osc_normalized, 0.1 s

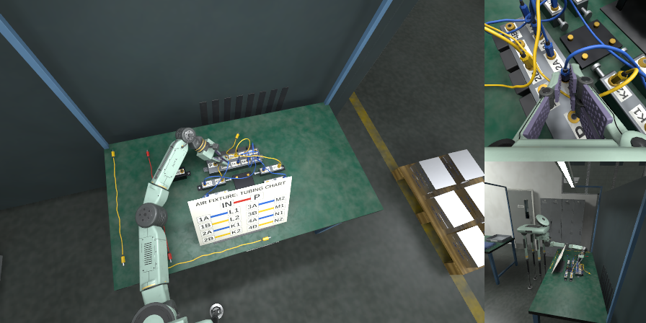R 799 -370 72, -35 -62 -70, -86 51 -2, 12. Base. Camera 294 -223 1189, 39 -19 -90, -28 -96 8

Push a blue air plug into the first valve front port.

[0.005, -0.001, 0.002, 0.000, 0.000, 0.000, 0.60, 0.000, 0.000, 0.000]
